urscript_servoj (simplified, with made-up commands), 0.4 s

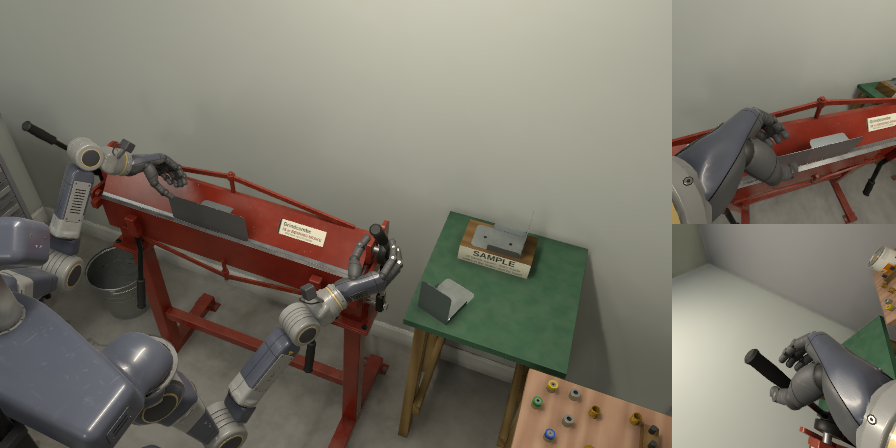R joints 28 24 2 108 -5 -25 103, 552 -461 1050, 94 10 33, 9 -99 5, 40, tips 14 20 124, 21 74 125, 4 74 125, -13 75 121, -27 77 109. L joints 15 60 -15 85 41 -94 36, 610 114 958, 5 -61 -79, -100 -6 -1, 40, tips 15 -19 125, 21 -74 125, 4 -74 125, -13 -75 122, -28 -77 109. Torso joints 408. Base. Camera -283 -731 1945, 66 29 -69, 41 -91 0
right: servoj([0.4944, 0.4204, 0.0407, 1.8841, -0.0908, -0.4279, 1.7937])
right: rq_move(150)
right: set_thumb([0.014, 0.020, 0.124])
right: set_index([0.021, 0.074, 0.125])
right: set_middle([0.004, 0.074, 0.125])
right: set_ring([-0.013, 0.075, 0.121])
right: set_little([-0.027, 0.077, 0.109])
left: servoj([0.2617, 1.0508, -0.2551, 1.4909, 0.7126, -1.6437, 0.6306])
left: rq_move(148)
left: set_thumb([0.015, -0.019, 0.125])
left: set_index([0.021, -0.074, 0.125])
left: set_middle([0.004, -0.074, 0.125])
left: set_ring([-0.013, -0.075, 0.122])
left: set_little([-0.028, -0.077, 0.109])
set_torso([0.408])
set_base([0.000, 0.000, 0.0000])

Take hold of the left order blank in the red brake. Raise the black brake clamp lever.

right: servoj([0.4593, 0.4496, 0.0587, 1.8576, -0.1322, -0.4335, 1.8183])
right: set_index([0.021, 0.073, 0.125])
left: servoj([0.2558, 1.0339, -0.2585, 1.4261, 0.7361, -1.5960, 0.5521])
left: rq_move(149)
left: set_little([-0.028, -0.076, 0.109])
